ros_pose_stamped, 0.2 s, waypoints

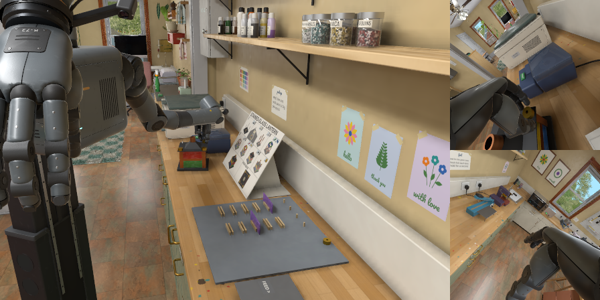R 478 -501 530, -1 0 -100, 50 -87 -1, 96, tips 17 -13 122, 29 106 123, 6 107 125, -18 107 121. L 71 847 123, 0 1 -100, 71 -71 -1, 30, tips 16 -22 124, 25 -68 124, 6 -68 125, -13 -40 66. Base. Camera 741 -761 660, -31 89 -32, 94 33 0
right_pose: {position: {x: 0.4778, y: -0.5010, z: 0.5299}, orientation: {x: -0.966, y: -0.259, z: 0.004, w: 0.002}}
right_gripper: {position: 0.0960}
right_thumb: {thumb_x: 0.0169, thumb_y: -0.0127, thumb_z: 0.1219}
right_index: {index_x: 0.0291, index_y: 0.1060, index_z: 0.1235}
right_middle: {middle_x: 0.0056, middle_y: 0.1070, middle_z: 0.1246}
right_ring: {ring_x: -0.0180, ring_y: 0.1068, ring_z: 0.1211}
left_pose: {position: {x: 0.0711, y: 0.8470, z: 0.1233}, orientation: {x: -0.924, y: -0.383, z: -0.002, w: 0.005}}
left_gripper: {position: 0.0300}
left_thumb: {thumb_x: 0.0163, thumb_y: -0.0216, thumb_z: 0.1239}
left_index: {index_x: 0.0254, index_y: -0.0681, index_z: 0.1245}
left_middle: {middle_x: 0.0056, middle_y: -0.0680, middle_z: 0.1250}
left_ring: {ring_x: -0.0131, ring_y: -0.0400, ring_z: 0.0663}
base: {forward: 0.0000, left: 0.0000, turn_left: 0.000}

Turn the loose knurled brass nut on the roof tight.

right_pose: {position: {x: 0.4787, y: -0.4998, z: 0.5296}, orientation: {x: -0.966, y: -0.259, z: 0.005, w: 0.002}}
right_thumb: {thumb_x: 0.0168, thumb_y: -0.0127, thumb_z: 0.1219}
left_pose: {position: {x: 0.0716, y: 0.8477, z: 0.1228}, orientation: {x: -0.924, y: -0.383, z: -0.002, w: 0.003}}
left_gripper: {position: 0.0271}
left_thumb: {thumb_x: 0.0166, thumb_y: -0.0250, thumb_z: 0.1240}
left_index: {index_x: 0.0252, index_y: -0.0687, index_z: 0.1245}
left_ring: {ring_x: -0.0133, ring_y: -0.0401, ring_z: 0.0656}
